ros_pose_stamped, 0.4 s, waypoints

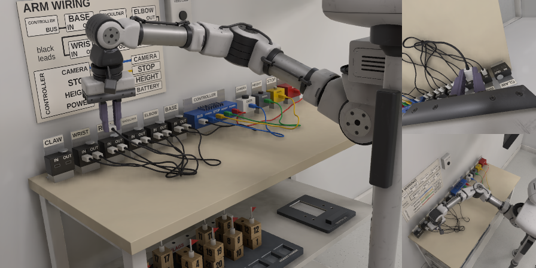R 685 376 148, 19 -6 -98, 26 96 -1, 17. Base. Camera -255 920 460, 72 -63 -31, -67 -74 -6
pose: {position: {x: 0.6854, y: 0.3760, z: 0.1475}, orientation: {x: 0.132, y: 0.986, z: -0.017, w: 0.099}}
gripper: {position: 0.0169}
base: {forward: 0.0000, left: 0.0000, turn_left: 0.000}

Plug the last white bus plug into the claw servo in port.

pose: {position: {x: 0.7347, y: 0.4623, z: 0.0916}, orientation: {x: 0.014, y: 0.995, z: -0.002, w: 0.102}}
gripper: {position: 0.0000}
base: {forward: 0.0001, left: 0.0000, turn_left: 0.000}
